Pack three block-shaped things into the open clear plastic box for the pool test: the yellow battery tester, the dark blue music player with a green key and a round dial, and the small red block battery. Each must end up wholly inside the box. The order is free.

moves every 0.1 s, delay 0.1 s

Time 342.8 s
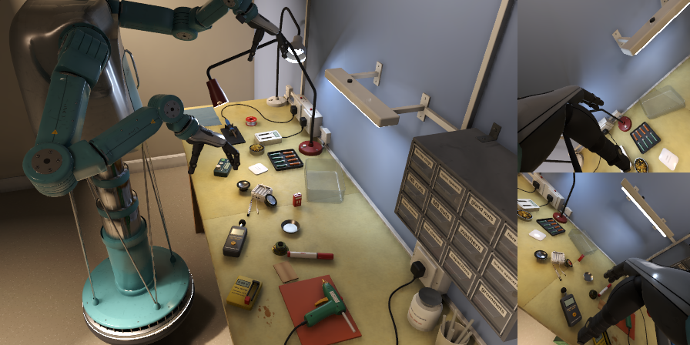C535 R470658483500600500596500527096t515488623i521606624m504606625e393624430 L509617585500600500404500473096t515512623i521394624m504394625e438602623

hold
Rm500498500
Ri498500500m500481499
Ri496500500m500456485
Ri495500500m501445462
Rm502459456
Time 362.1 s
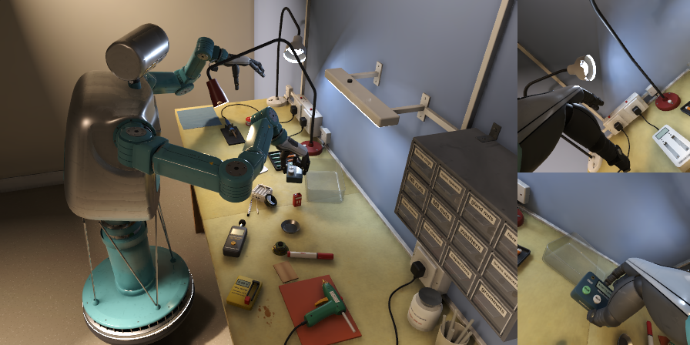C535 R533701541500600500599500488032t515515624i515578625m506545563e486663474 L493664648537592510411539476096t515512623i521394624m504394625e418678678

R523503502500498500500
R545505504500497500500
R555505505500497500500
R552504505501497500500
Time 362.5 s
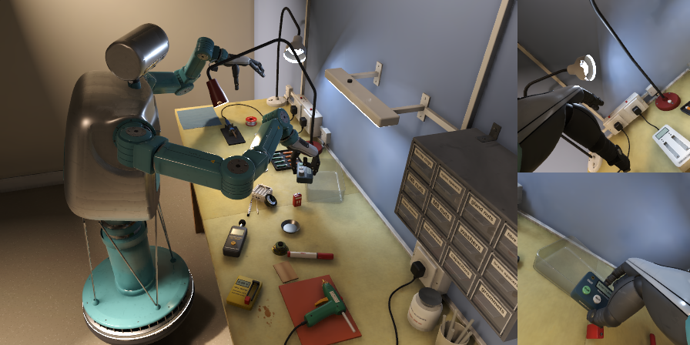C535 R547703542499600500600501491032t515515624i515578625m506545563e488663480 L493664648537592510411539476096t515512623i521394624m504394625e418679678

R542503504501497499500
R530502503500498499500e504495517
R517501502
R508500501500499499500
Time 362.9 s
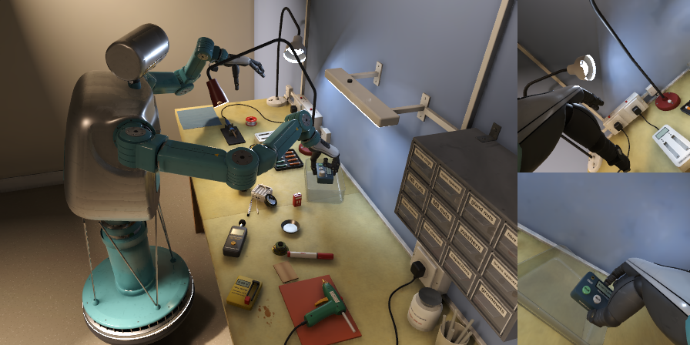C535 R560704544499600500600501494032t515515624i515578625m506545563e489661488 L493664648537592510411539476096t515512623i521394624m504394625e418679678

hold
hold
hold
R500514499501500500500
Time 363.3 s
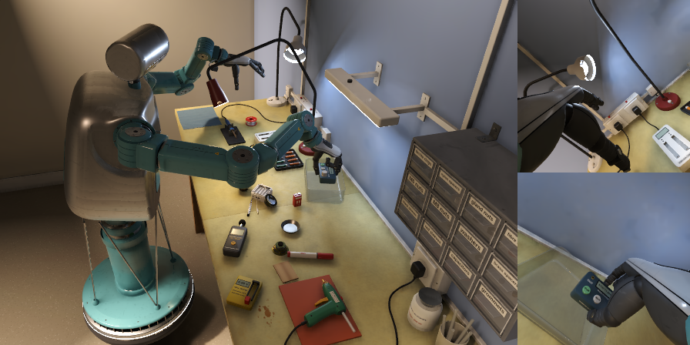C535 R561704544500600500600500495032t515515624i515578625m506545563e489661488 L493664648537592510411539476096t515512623i521394624m504394625e418679678

R501527498
R501532496501500500500
R500527495
R499523496
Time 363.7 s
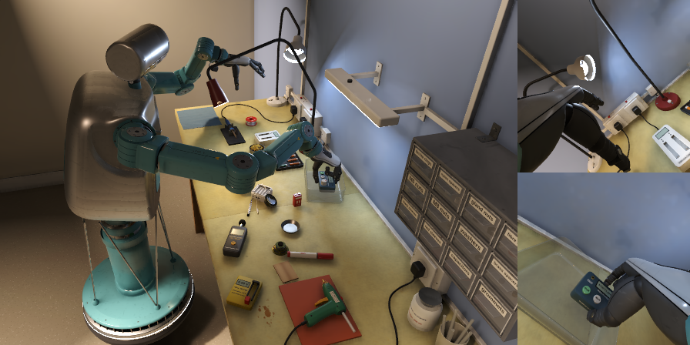C535 R561715543500600501600500495032t515515624i515578625m506545563e488667487 L493664648537592510411539476096t515512623i521394624m504394625e418679678

R499521498
R500517500
R500512500
R500505500
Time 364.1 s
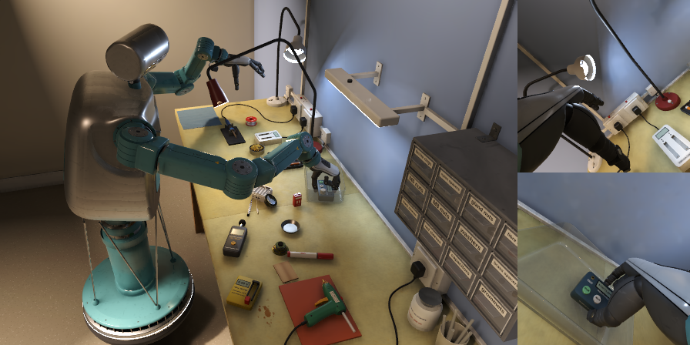C535 R561722542500600501600500495032t515515624i515578625m506545563e488671487 L493664648537592510411539476096t515512623i521394624m504394625e418679678

R500502500
hold
R500501500
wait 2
Rt501508499i501492499
Rt500499500i500499500
Ri500501500
Rt500499500i500502500
Rt500499500i500502500
Rt500498500i500503500
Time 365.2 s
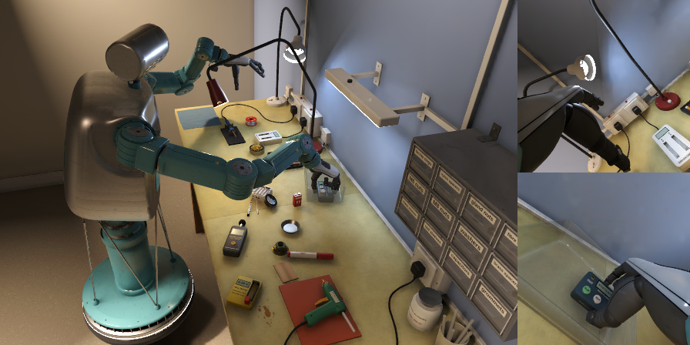C535 R561723542500600501600500495036t515512624i515581625m506545563e488671487 L493664648537592510411539476096t515512623i521394624m504394625e418679678

Rt500495500i500504500m500499504
Rt500496500m500498507
Rm500498508
Rm500500506
R500490500m500501504
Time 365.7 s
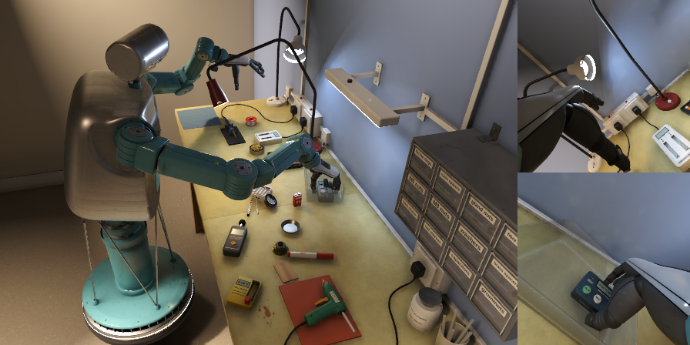C535 R561723542500600501600500495040t515508624i515585625m506543571e488671487 L493664648537592510411539476096t515512623i521394624m504394625e418679678

R500472500e503484497
R498457497t500495500i500505500m500500502
R495454493t500490500i500511500
R487465481501501501500t500488500i500512500
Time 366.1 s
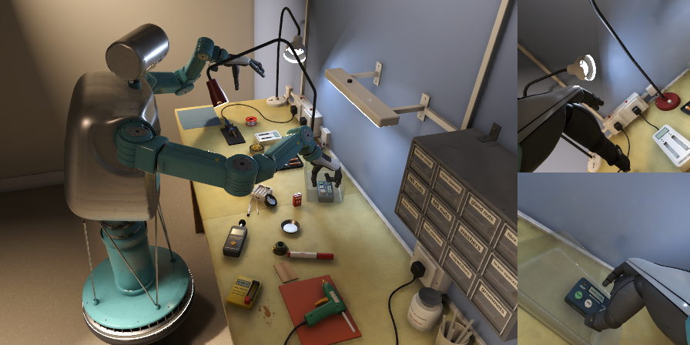C535 R560711541500600501600500495045t515506624i515588625m506544574e488664484 L493664648537592510411539476096t515512623i521394624m504394625e418679678

R478483466502503500500
R471496455502504500500
R467502451502504500500
R467504451502504500500e472498448
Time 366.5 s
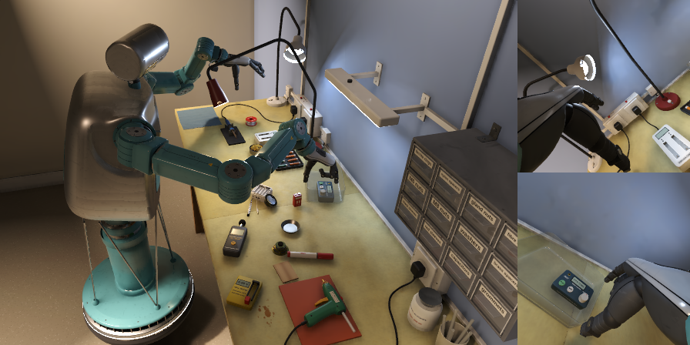C535 R549704525501600504600499490060t515495624i515598625m506543574e482664465 L493664648537592510411539476096t515512623i521394624m504394625e418679678

R467505451502504500500e468495450
R467504451502504501500
R467504452502504501500
R467504452502504500500
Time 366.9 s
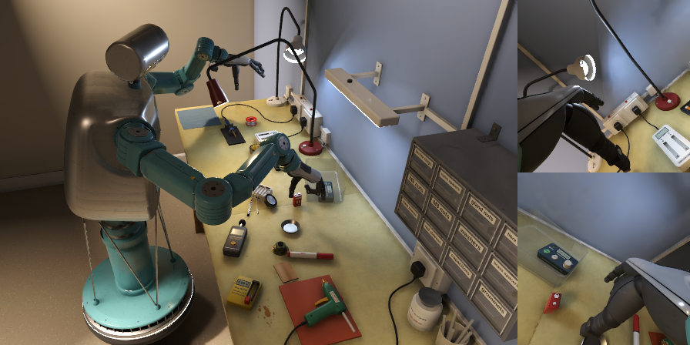C535 R537705507502600507599499485060t515495624i515598625m506543574e467662445 L493664648537592510411539476096t515512623i521394624m504394625e418679678

R467504452502504500500
R467504451502504500500
R468503452502504500500
R468503452502504501500
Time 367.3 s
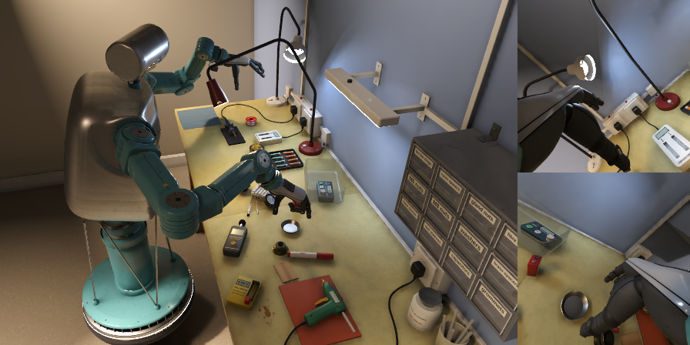C535 R524707487503599510598499480060t515495624i515598625m506543574e446655431 L493664648537592510411539476096t515512623i521394624m504394625e418679678

R467503452502504501500
R467504451502504500500
R467503452502504500500e445477492
R468503452502504500500
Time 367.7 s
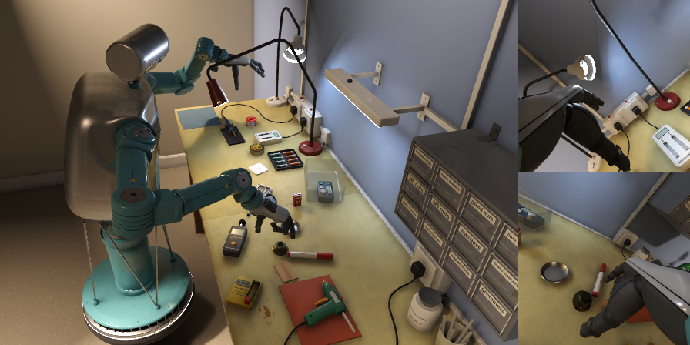C535 R510708467504599512597500474060t515495624i515598625m506543574e423645425 L493664648537592510411539476096t515512623i521394624m504394625e418679678

R468503452502504500500
R469504452502504500500
R471503456502504500500
R475502463501504500500
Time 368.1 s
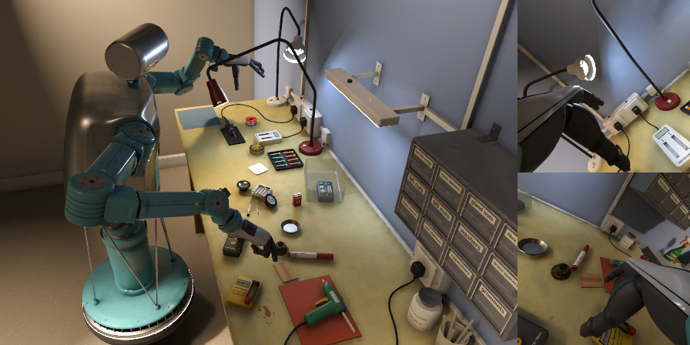C535 R497710448505599515595500469060t515495624i515598625m506543574e405636426 L493664648537592510411539476096t515512623i521394624m504394625e417678678

R480502471501503500500
R486502480
R492501487500501500500
R495501493
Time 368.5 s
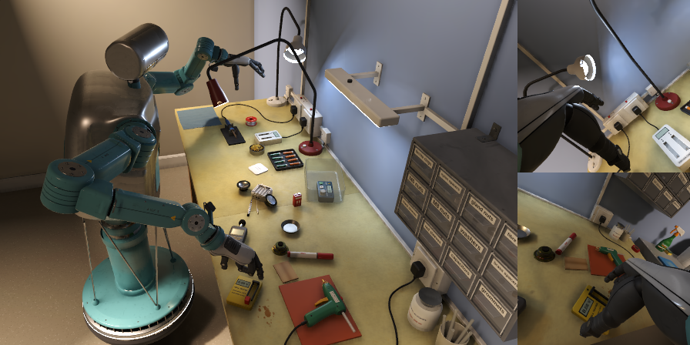C535 R490710437506598516594500466060t515495624i515598625m506543574e398632429 L493664648537592510411539476096t515512623i521394624m504394625e417678678

R498501496
R499500498
Re498503500
hold
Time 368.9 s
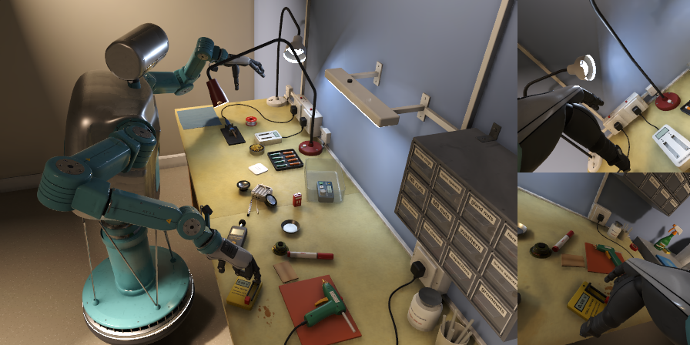C535 R489710435506599516594500465060t515495624i515598625m506543574e398632429 L493664648537592510411539476096t515512623i521394624m504394625e418679678

hold
hold
R505513496
R510525493
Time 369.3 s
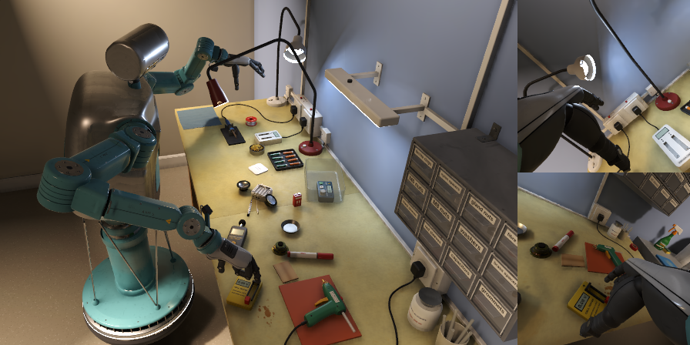C535 R489711435506599516594500465060t515495624i515598625m506543574e398633428 L493664648537592510411539476096t515512623i521394624m504394625e418679678

R509530494
R504525497
R500519499
R500513500
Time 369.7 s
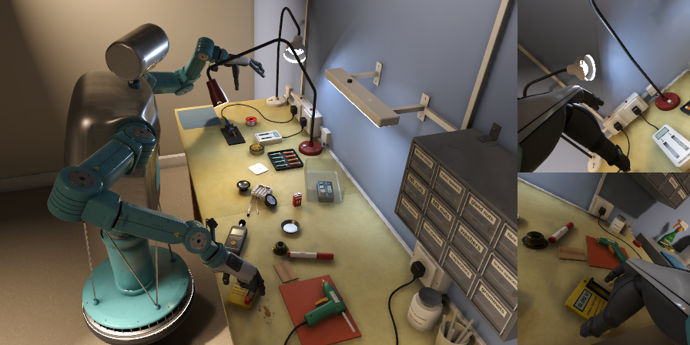C535 R492722433506598516594500465060t515495624i515598625m506543574e404639426 L493664648537592510411539476096t515512623i521394624m504394625e418679678

R500507500
R499503500
hold
R500500500
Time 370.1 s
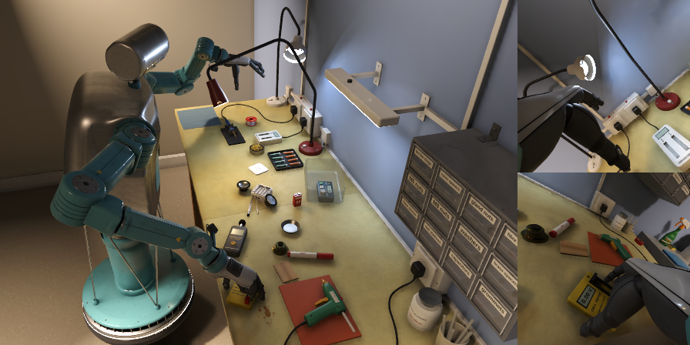C535 R492724433506599516594500465060t515495624i515598625m506543574e404640426 L493664648537592510411539476096t515512623i521394624m504394625e418679678

hold
Rt500506500i500494500
Rt500512500i500489500
Rt500512500i500489500
Rt500502500i500498500
Rt501506501i501495501m500500498
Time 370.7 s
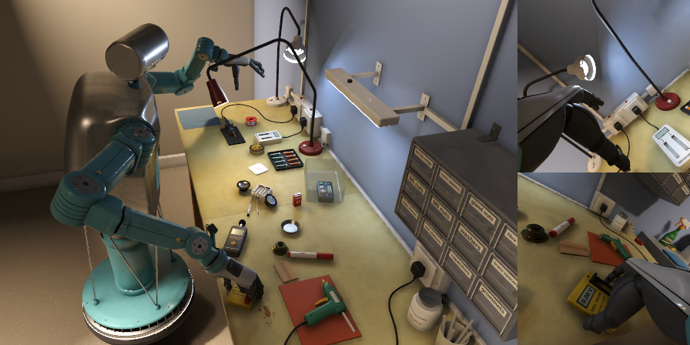C535 R492724433506599516594500465047t515504625i515589626m506543574e404640426 L493664648537592510411539476096t515512623i521394624m504394625e418679678

Rt500511500i501489500m500500497
Rt501514500i501486500m500500497
Rt501515500i501486500m500500497
Rt501516499m500500497
Rm500500497
Ri501486499m500500497
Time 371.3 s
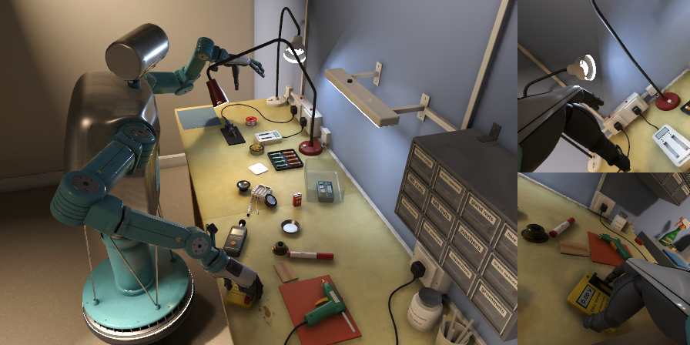C535 R492724433506599516594500465045t515506625i515588626m506544569e404640426 L493664648537592510411539476096t515512623i521394624m504394625e418679678

hold
Rt500514499m500500497
R500497500
R500482500t500514500m500500497
R502465502e490484505
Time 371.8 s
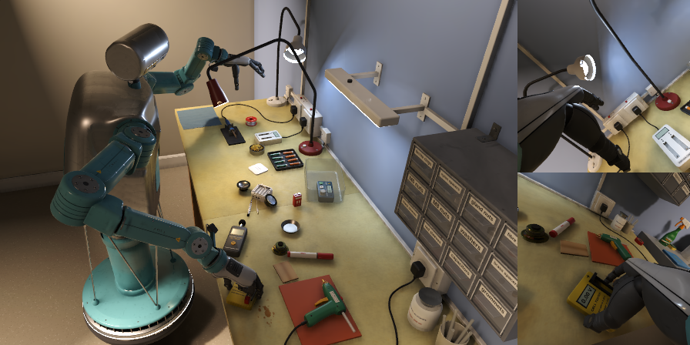C535 R492723433506599516594500465045t515506624i515587625m506544565e403638426 L493664648537592510411539476096t515512623i521394624m504394625e418679678

R506459511500499500500
R512463523t501515500m500501499
R519477535500498500500
R524490544500497500500
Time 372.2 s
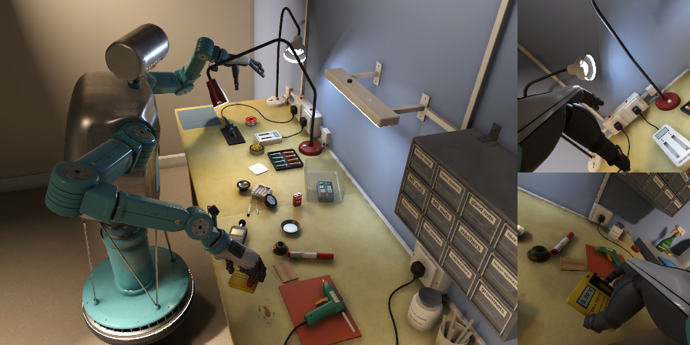C535 R496708442505599516594500467045t515506625i515587625m506544563e404635427 L493664648537592510411539476096t515512623i521394624m504394625e418679678

R527497549500496500500
R527498549501496500500
R526498549501497499500
R526499549500497499500
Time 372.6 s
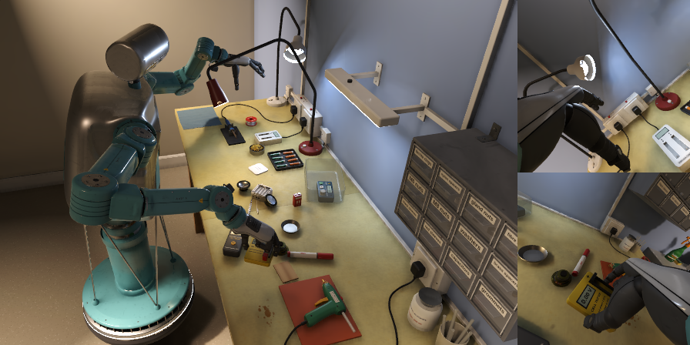C535 R507707462505598517596501471045t515506625i515587625m506545563e419642425 L493664648537592510411539476096t515512623i521394624m504394625e418679678

R527499550500497499500
R527499549500496500500
R527498549500496500500
R526498549500497500500
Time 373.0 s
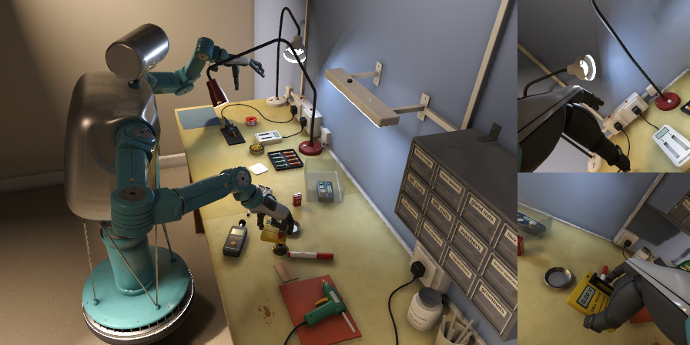C535 R517706480504598517597500476045t515506625i515587625m506545563e440652428 L493664648537592510411539476096t515512623i521394624m504394625e418679678

R526499549500497499500
R526499549500497499500e548520528
R527498549500497500500e546515531
R526498549500496500500
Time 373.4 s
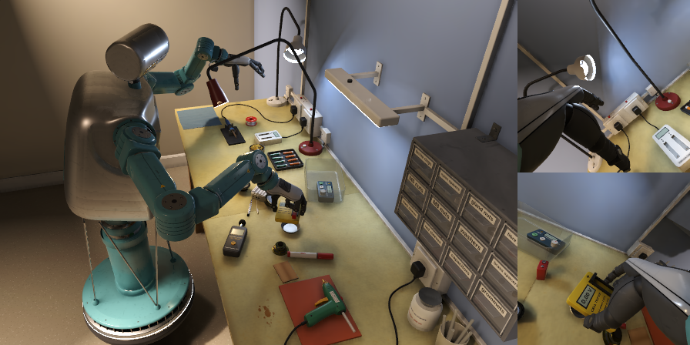C535 R529706503503598517598500480045t515506625i515587625m506545563e460661439 L493664648537592510411539476096t515512623i521394624m504394625e418679678

R526499549500496500500
R526499549500497499500t502515500i500486500
R526499549500497499500
R526499549500497499500
